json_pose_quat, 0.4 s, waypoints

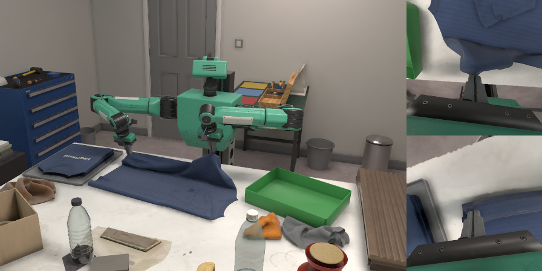R 398 -322 886, -32 2 -95, 6 100 0, 2. L 421 161 994, -35 2 -94, -6 -100 0, 3. Base. Camera 1978 735 1687, -87 -35 -35, -38 93 2
{"right": {"position": [0.398, -0.322, 0.886], "rotation": [0.164, -0.030, -0.986, -0.007], "gripper": 0.002}, "left": {"position": [0.421, 0.161, 0.994], "rotation": [0.003, -0.983, 0.030, 0.180], "gripper": 0.003}, "base": [0.000, 0.000, 0.000]}

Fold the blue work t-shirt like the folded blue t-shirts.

{"right": {"position": [0.408, -0.325, 0.877], "rotation": [0.197, -0.030, -0.980, -0.009], "gripper": 0.001}, "left": {"position": [0.450, 0.159, 0.973], "rotation": [0.004, -0.977, 0.030, 0.213], "gripper": 0.000}}
